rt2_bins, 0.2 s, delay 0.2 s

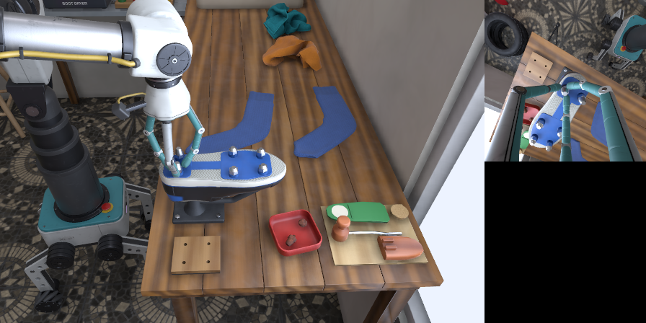R 373 -455 171, 0 0 -100, 17 99 0, 18, tips 0 -16 199, 13 2 199, -13 11 199. Base. Camera 384 -1011 710, 16 70 -70, 98 -21 1

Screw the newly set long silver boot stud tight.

0 128 128 128 128 128 129 210 128 129 129 128 128 128 127 127 128 128 128 128
